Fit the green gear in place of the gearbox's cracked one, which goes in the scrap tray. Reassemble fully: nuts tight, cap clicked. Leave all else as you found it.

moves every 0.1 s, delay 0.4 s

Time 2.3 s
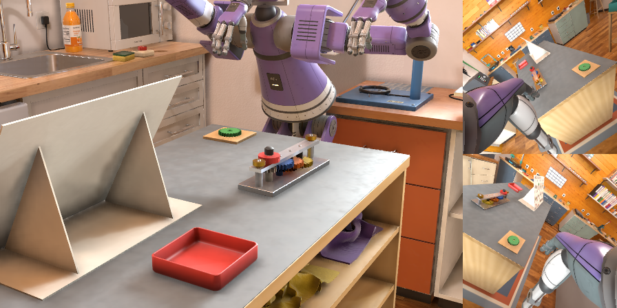C518 R505565720500600500443500418096t515488623i521606624m504606625r487607622e448516766 L592559679500600500557500582096t515512623i521394624m504394625r487393622e650562729

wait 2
B501502500
B501505500
B502508500
B502511500
B503513500
B504515500
B505517500
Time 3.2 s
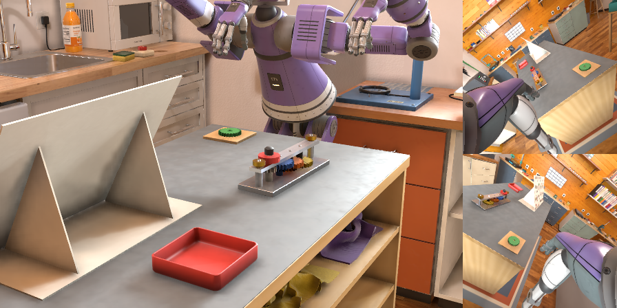C518 R506565719500600500443500418096t515488623i521606624m504606625r487607622e449516765 L593559678500600500557500582096t515512623i521394624m504394625r487393622e651562728

B505520500
B505522500
B505524500
B506526500
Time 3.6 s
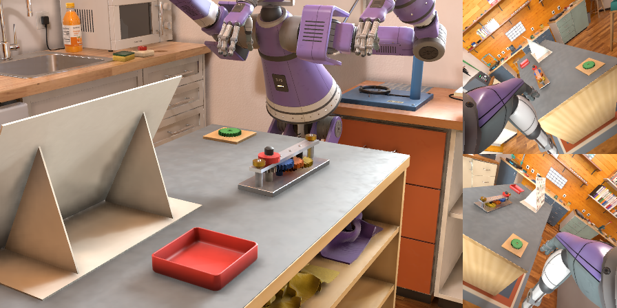C518 R510565714500600500443500418096t515488623i521606624m504606625r487607622e454516760 L597559673500600500557500582096t515512623i521394624m504394625r487393622e655562723

B507528500
B507529500
B508532500
B508533500
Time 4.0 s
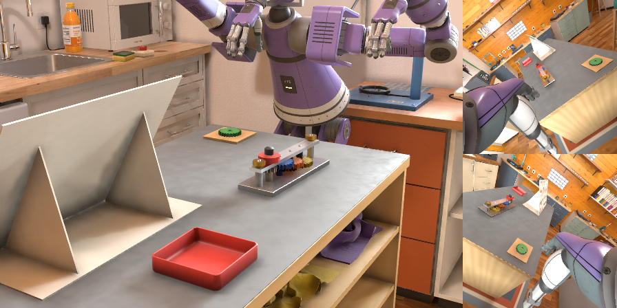C518 R518565706500600500443500418096t515488623i521606624m504606625r487607622e461516752 L604559665500600500557500582096t515512623i521394624m504394625r487393622e663562715

B508534500
B509536500
B509537500
B509538500
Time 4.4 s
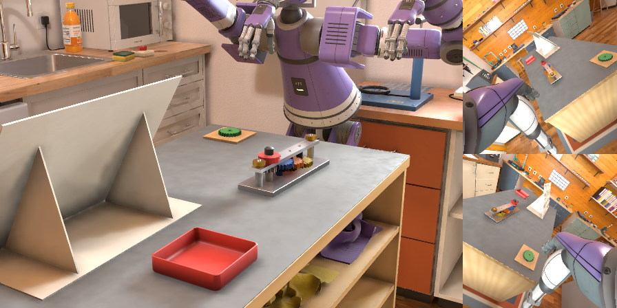C518 R527565696500600500443500418096t515488623i521606624m504606625r487607622e470516742 L614559654500600500557500582096t515512623i521394624m504394625r487393622e672562705

B509538500
B510539500
B510541500
B510540500
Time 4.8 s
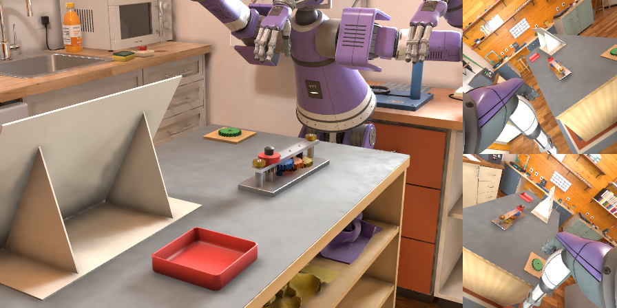C518 R538565683500600500443500418096t515488623i521606624m504606625r487607622e481516730 L625559642500600500557500582096t515512623i521394624m504394625r487393622e683562693

B510540500
B510541500
B509541500
B509540500
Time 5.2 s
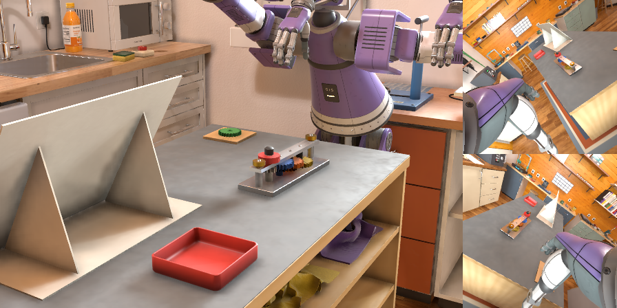C518 R549565670500600500443500418096t515488623i521606624m504606625r487607622e492516716 L636559629500600500557500582096t515512623i521394624m504394625r487393622e694562679

B510539500
B510539500
B509538500
B509537500
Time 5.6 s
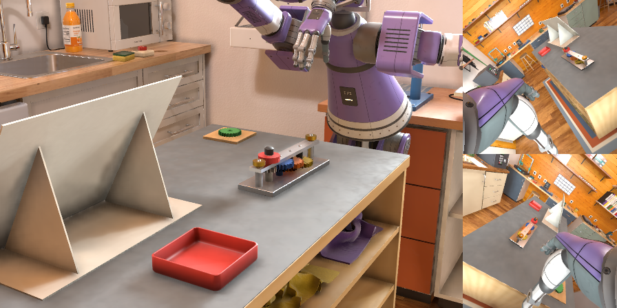C518 R562565657500600500443500418096t515488623i521606624m504606625r487607622e504516703 L648559615500600500557500582096t515512623i521394624m504394625r487393622e706562666

B509536500
B508535500
B508534500
B508532500
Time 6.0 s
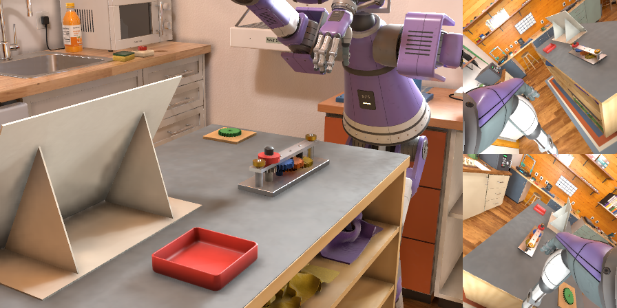C518 R573565644500600500443500418096t515488623i521606624m504606625r487607622e516516690 L660559603500600500557500582096t515512623i521394624m504394625r487393622e718562653

B507530500
B507528500
B507527500
B506525500
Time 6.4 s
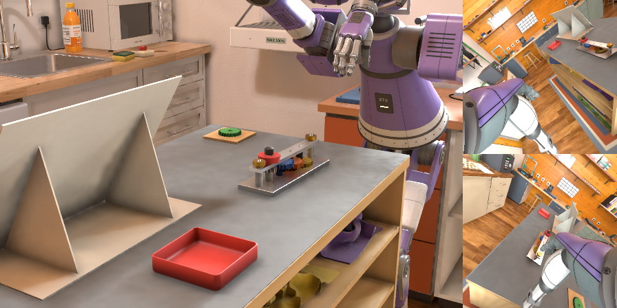C518 R583565632500600500443500418096t515488623i521606624m504606625r487607622e526516679 L670559591500600500557500582096t515512623i521394624m504394625r487393622e728562642

B505523500
B505521500
B505518500
B504516500
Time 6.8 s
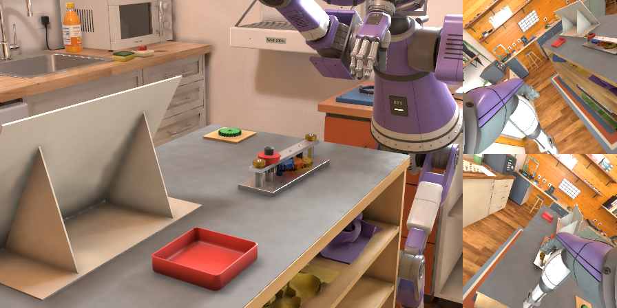C518 R591565623500600500443500418096t515488623i521606624m504606625r487607622e534516670 L678559582500600500557500582096t515512623i521394624m504394625r487393622e736562633

B503514500
B502511500
B502508500
B502506500
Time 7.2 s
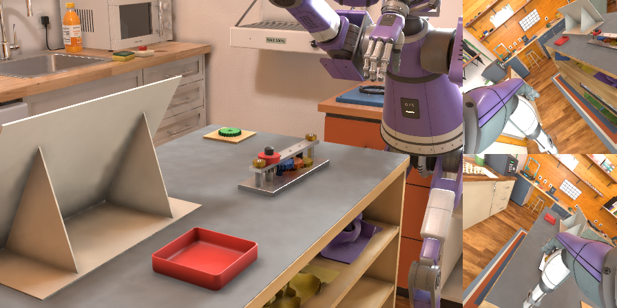C518 R596565617500600500443500418096t515488623i521606624m504606625r487607622e539516663 L683559576500600500557500582096t515512623i521394624m504394625r487393622e741562627

B501504500
hold
B499502495
B498505487
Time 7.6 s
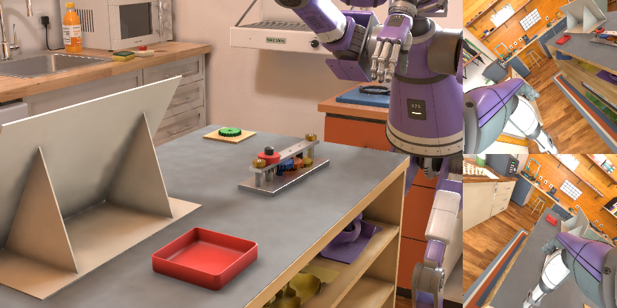C518 R599565614500600500443500418096t515488623i521606624m504606625r487607622e542516660 L686559573500600500557500582096t515512623i521394624m504394625r487393622e744562624

B497508479
B496511472
B495515465
B493518457
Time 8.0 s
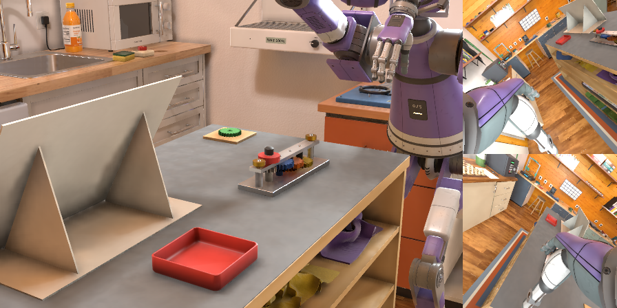C518 R599565615500600500442500419096t515488623i521606624m504606625r487607622e543516662 L685559572500600500558500581096t515512623i521394624m504394625r487393622e744562621

B493520450
B492522444
B492524439
B491527433
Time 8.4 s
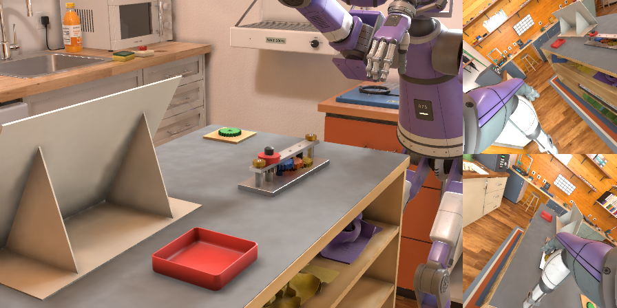C518 R597565618500600500433500425096t515488623i521606624m504606625r487607622e546516670 L678559566500600500567500575096t515512623i521394624m504394625r487393622e742562609

B490529428
B490531424
B490532422
B489533418
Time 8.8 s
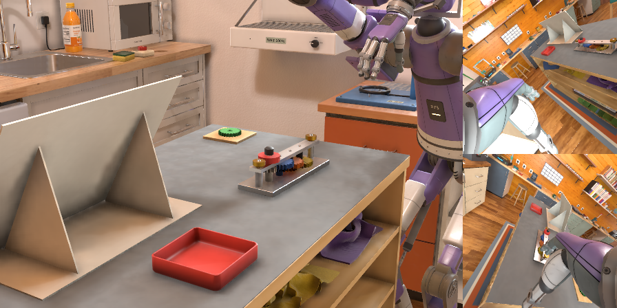C518 R595565624500600500421500439096t515488623i521606624m504606625r487607622e554516684 L666559559500600500579500561096t515512623i521394624m504394625r487393622e736562589

B489533419
B489533418
B490533417
B489534415
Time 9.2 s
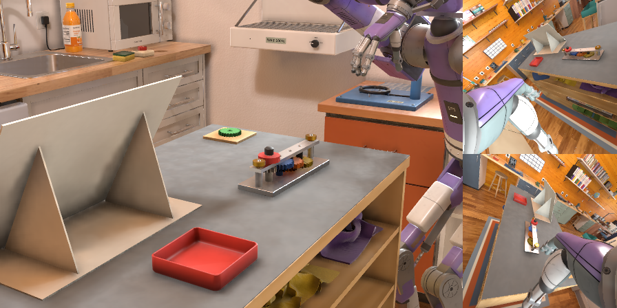C518 R594565632500600500409500459096t515488623i521606624m504606625r487607622e569516701 L647559552500600500591500541096t515512623i521394624m504394625r487393622e723562565

B489533420
B490532422
B490530425
B490530426
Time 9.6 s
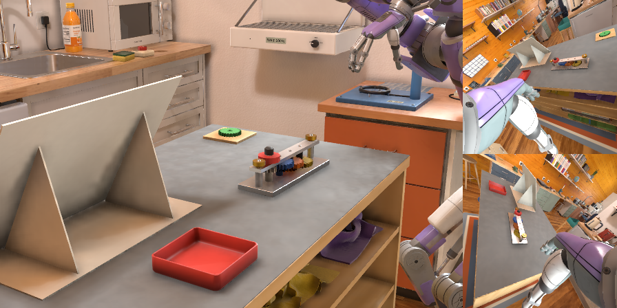C518 R595565640500600500401500483096t515488623i521606624m504606625r487607622e588516713 L626559550500600500599500517096t515512623i521394624m504394625r487393622e703562544

B491528430
B491526435
B492523442
B493520449
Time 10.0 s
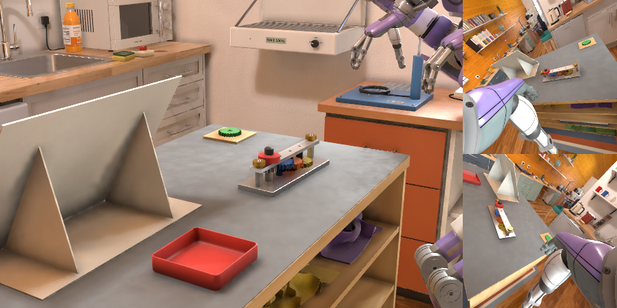C518 R598565648500600500400500506096t515488623i521606624m504606625r487607622e607516720 L608559552500600500600500494096t515512623i521394624m504394625r487393622e681562529

B494519454
B494516462
B495513469
B496509475
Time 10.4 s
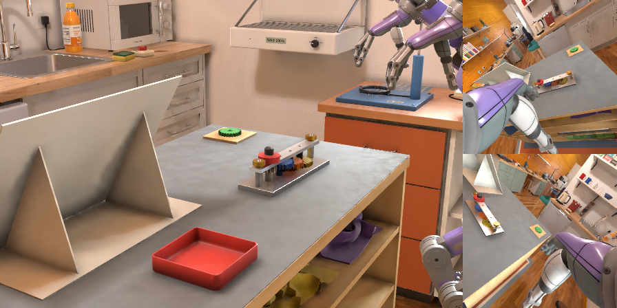C518 R601565653500600500403500524096t515488623i521606624m504606625r487607622e623516723 L593559557500600500597500476096t515512623i521394624m504394625r487393622e661562521

B498506483
B499503492
hold
hold
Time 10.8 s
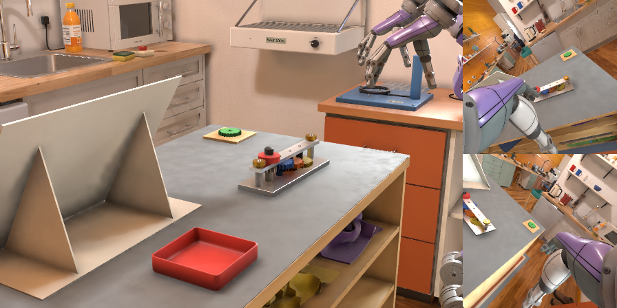C518 R603565655500600500406500533096t515488623i521606624m504606625r487607622e632516723 L586559561500600500594500467096t515512623i521394624m504394625r487393622e650562518

hold
hold
hold
hold
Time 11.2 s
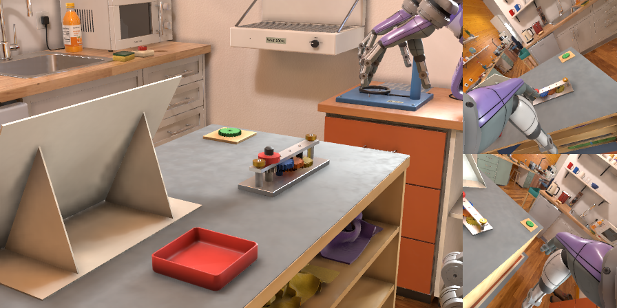C518 R603565656500600500406500535096t515488623i521606624m504606625r487607622e634516723 L585559562500600500594500465096t515512623i521394624m504394625r487393622e649562518

L499500499
L498501498501500500500
L497502498502500500500e499505499
L496502497503500500500e497506499
Re500500500 L494503496503500500500e497508501
L493504494503499500500e497508501
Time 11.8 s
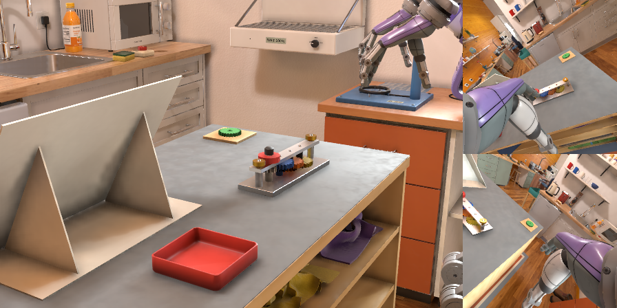C518 R603565656500600500406500535096t515488623i521606624m504606625r487607622e634516723 L585559561500600501594500465096t515512623i521394624m504394625r487393622e649562518

L491504494504499501500e497511501
L490506494504500501500e494511502
L488507493505500500500e493512502
L487508493505500500500e493513502
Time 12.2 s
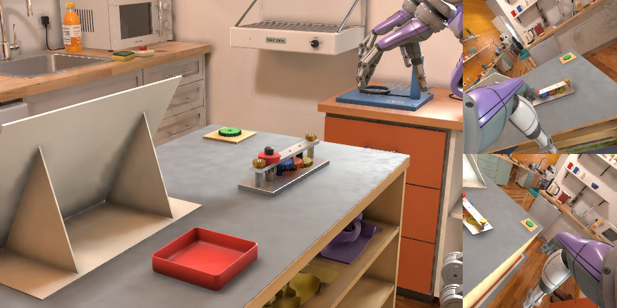C518 R603565656500600500406500535096t515488623i521606624m504606625r487607622e634516723 L582560560500600505594502466096t515512623i521394624m504394625r487393622e648565518

L485509494505501500500e490513503
L484510495505501500500e491514503
L483511496505501500500e489514504
L482512497505501500500e487515505
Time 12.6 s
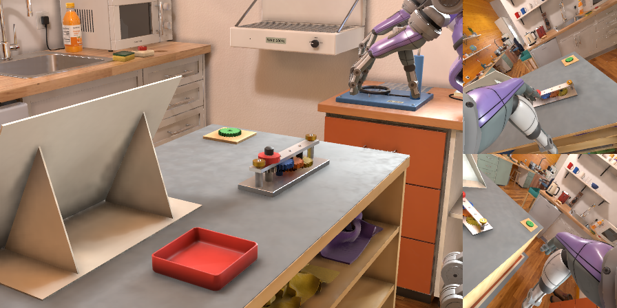C518 R603565656500600500406500535096t515488623i521606624m504606625r487607622e634516723 L577563557500599512594504466096t515512623i521394624m504394625r487393622e645570519

L480512499505502500500e484514506
L479513500505502500500e485512506
L477513502504503500500e483512507
L476513504503503500500e481510508
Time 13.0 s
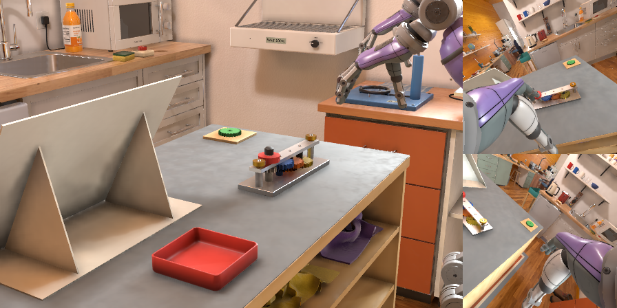C518 R603565656500600500406500535096t515488623i521606624m504606625r487607622e634516723 L570568556501598520593507465096t515512623i521394624m504394625r487393622e640576521

L475512506503503500500e479509509
L475512508502503500500e480508509
L476511509501504501500e480506509
L475510510500504501500e479504510
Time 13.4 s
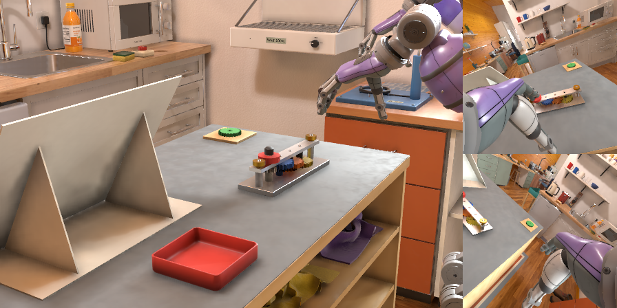C518 R603565656500600500406500535096t515488623i521606624m504606625r487607622e634516723 L560573557502596526592508461096t515512623i521394624m504394625r487393622e632581524

L476509511499504501500e479501510
L477507512498504501500e480498509
L477506512498504501500e479498510
L478504511497504501500e480497510
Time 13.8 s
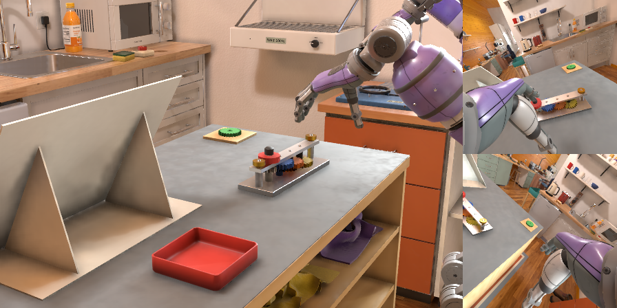C518 R603565656500600500406500535096t515488623i521606624m504606625r487607622e634516723 L549578561504596528589509456096t515512623i521394624m504394625r487393622e623583528

L479503510496504501500e483495509
L480502509495503502500e484493508
L481500508495502502500
L483499506495502502500
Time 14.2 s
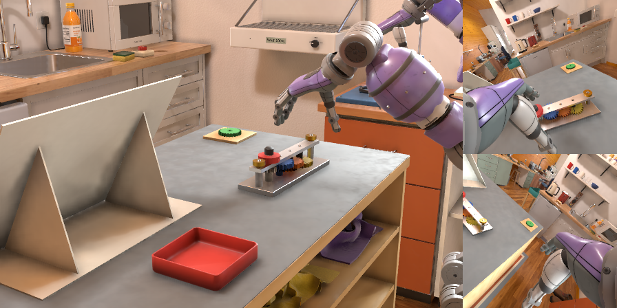C518 R603565656500600500406500535096t515488623i521606624m504606625r487607622e634516723 L540581566505597524586508450096t515512623i521394624m504394625r487393622e614582532

L484498505495502502500e487490507
L485498504495502502500e489490506
L487497502495501502500e491489504
L489497501494501501500e492489504
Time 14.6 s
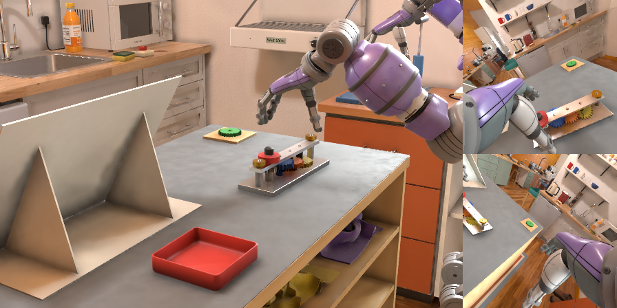C518 R603565656500600500406500535096t515488623i521606624m504606625r487607622e634516723 L531581569504599517584506446096t515512623i521394624m504394625r487393622e607578536

L490496499495501501500e493490504
L491496499496501502500e495492503
L492497499496500502500e496492502
L494497499496500501500e496492502
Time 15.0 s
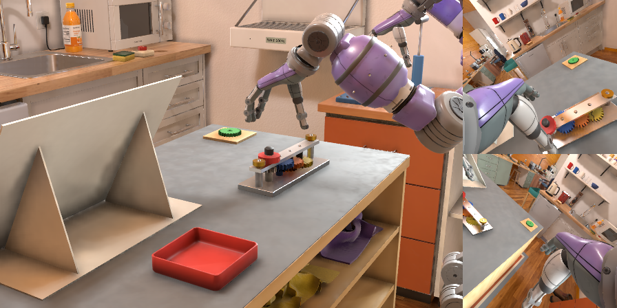C518 R603565656500600500406500535096t515488623i521606624m504606625r487607622e634516723 L526580570503600508583502444096t515512623i521394624m504394625r487393622e603573538

L496497498497500501500e497494501
L497497499498500501500e498496501
L498498499e499496500
Le500499500
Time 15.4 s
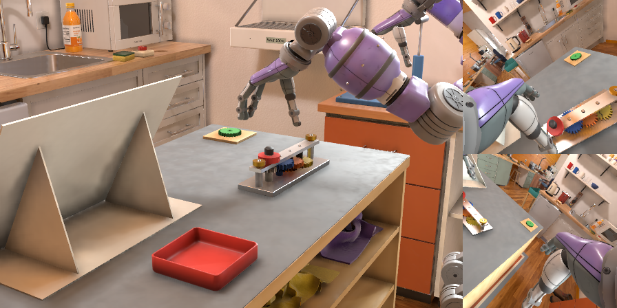C518 R603565656500600500406500535096t515488623i521606624m504606625r487607622e634516723 L522579569501600502582500443096t515512623i521394624m504394625r487393622e601570540

hold
hold
hold
hold
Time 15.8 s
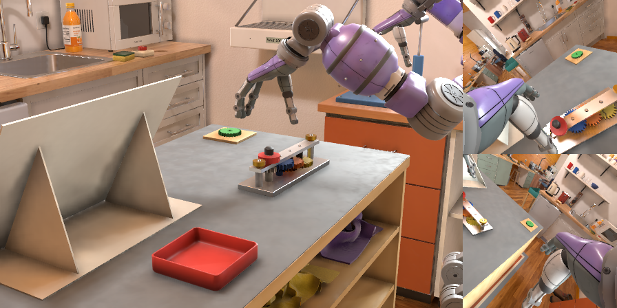C518 R603565656500600500406500535096t515488623i521606624m504606625r487607622e634516723 L521578569500600500582500443096t515512623i521394624m504394625r487393622e600568540

Li501500500r500507501
Li502500500m501500500r500533498
Lm502500500r502561474
Li502500500r502555453
Lr504530450
Lr502507473
hold
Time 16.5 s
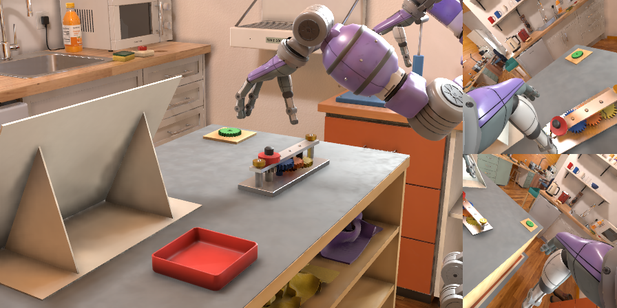C518 R603565656500600500406500535096t515488623i521606624m504606625r487607622e634516723 L521578569500600500582500443096t515512623i522395624m504394625r487416622e600569540

Lr500500495
L499503500t500495501i500508501m500505500
L499510500t500490501i500514501m500511500
L500517500499500500500t500489501i500514500m500512500
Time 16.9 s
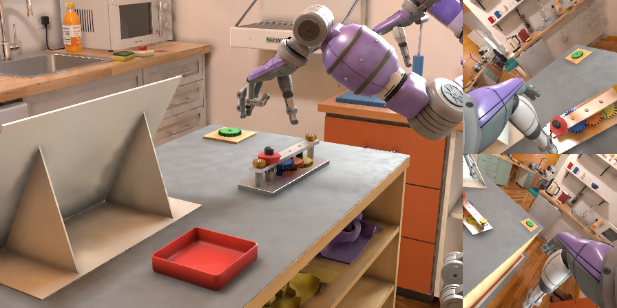C518 R603565656500600500406500535096t515488623i521606624m504606625r487607622e634516723 L521578569500600500582500443096t515512623i524395624m506394625r490460570e600569540

L500519500t500487500i500511500m500512500
L500515500t500488500i500512500m500512500
L499509500t500487500i500513500m500512500
L500505500t500487500i500510500m500512500
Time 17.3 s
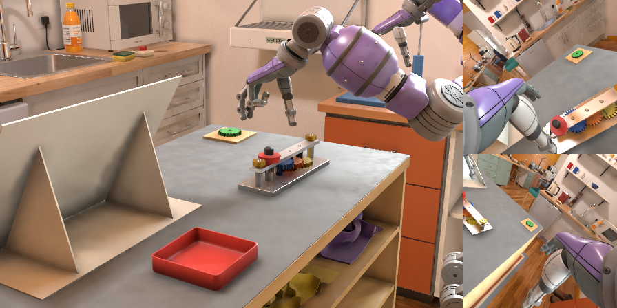C518 R603565656500600500406500535096t515488623i521606624m504606625r487607622e634516723 L521581569500600500582500443086t515505624i524406626m506402625r490460566e601570539

L500503500t500490500m501507500
Lt500497500i500502500m501505500
Lt500498500m500504500
Lt500495499i500504499m500504499
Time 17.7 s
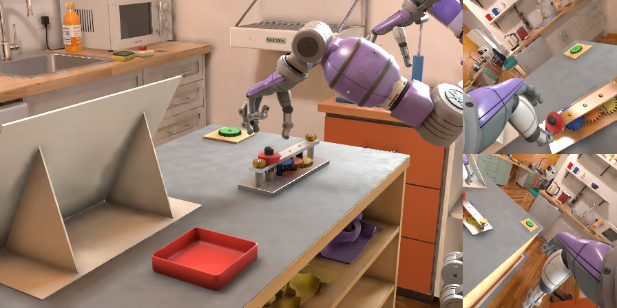C518 R603565656500600500406500535096t515488623i521606624m504606625r487607622e634516723 L521586569500600500582500443056t515490624i524421625m506417625r490460566e603571538

Lt500499500i500501500m500501500
Lt500495500i500503500m500503500
L501503501i500503500m500504500
L502509502i500504500m500505500
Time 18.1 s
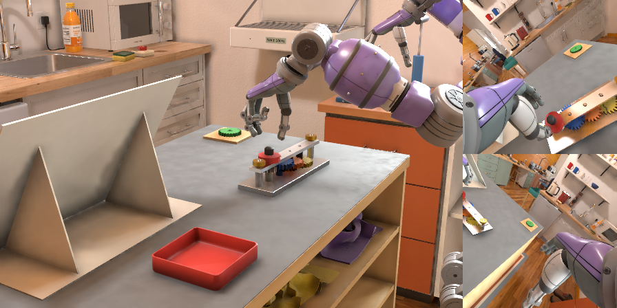C518 R603565656500600500406500535096t515488623i521606624m504606625r487607622e634516723 L521587569500600500582500443044t515483624i524424625m506424625r490460566e603571538

L502513502501501500500t500496500i500504500m500505500
L501515501t500496500i500504500m500504500
L500514500i500504500m500505500
L500511500t500496500i500504500m500505500
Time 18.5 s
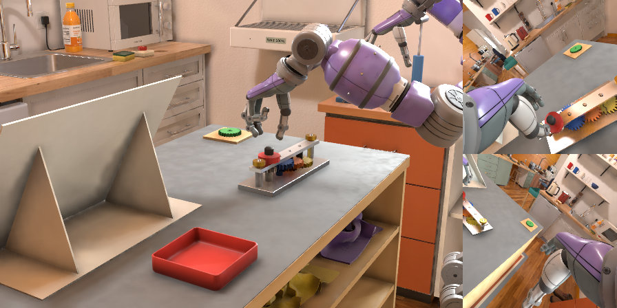C518 R603565656500600500406500535096t515488623i521606624m504606625r487607622e634516723 L521588569500600499582500443035t515478624i524428625m506428625r490460566e604572537

L500507501t500496500i500504500m500505500
L500505500t500496500i500504500m500505500
Lt500496500i500504500m500505500
Lt500496500i500504500m500505500
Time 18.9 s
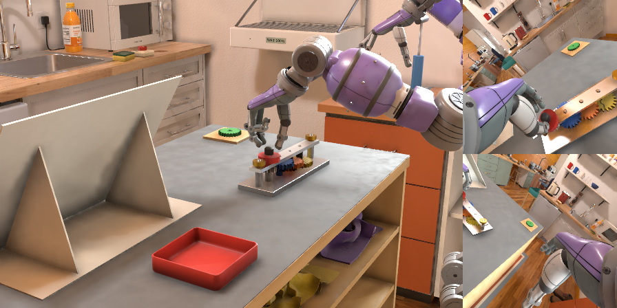C518 R603565656500600500406500535096t515488623i521606624m504606625r487607622e634516723 L521594569500600500582500442026t515474624i524433625m506434625r490460566e606573536

Lt499496500i500504500m499500500
Lt499501500i500505500m500499500
Lt500493498i499502499m500504498
Lt501486496i498505498m500508497r500500497
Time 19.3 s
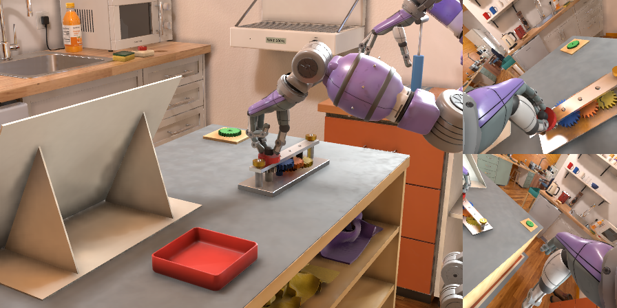C518 R603565656500600500406500535096t515488623i521606624m504606625r487607622e634516723 L521596569500600500582500442016t516470624i524438625m506439625r490460566e606573536

hold
L500500500t502485495i499507497m500507497r500500497
Lr500500497
hold
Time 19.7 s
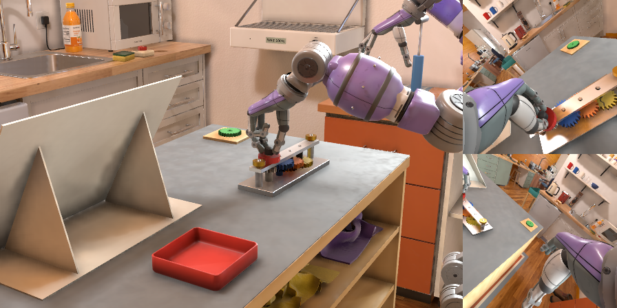C518 R603565656500600500406500535096t515488623i521606624m504606625r487607622e634516723 L521596569500600500582500442014t515468624i524440625m506440625r490460565e606573536

L500498500t501486496i499506498m499507497r500500497
L500497501
L500496501t501485495i499507498m499508497r500499497
L500496500t501483494i498508498
L500496500t502481493i498509497m500509496r500499498
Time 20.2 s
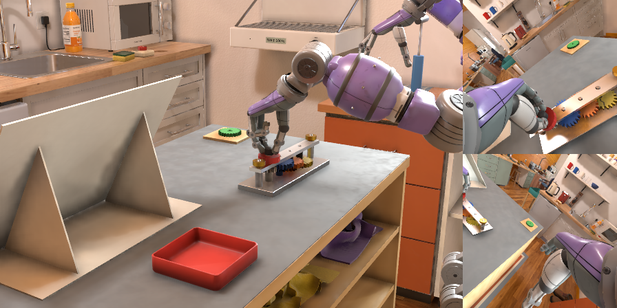C518 R603565656500600500406500535096t515488623i521606624m504606625r487607622e634516723 L521596569500600500582500442013t516467624i524440625m507440625r490460561e606573536

L500495500t502480493m500510496r500499498
hold
Lt501483494i499508497m500509496r500499499
Lt501487496i499506498m500507497r500499499
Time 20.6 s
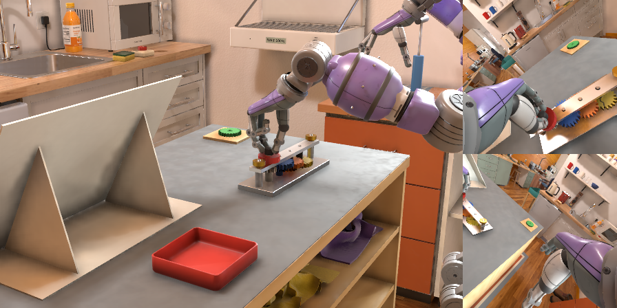C518 R603565656500600500406500535096t515488623i521606624m504606625r487607622e634516723 L521595569500600500581500442012t516468624i524440625m506441625r490459558e606573536

hold
Lm499507497r500499500
Lt501488496m499506497
Lt500490497i499505499m499505498
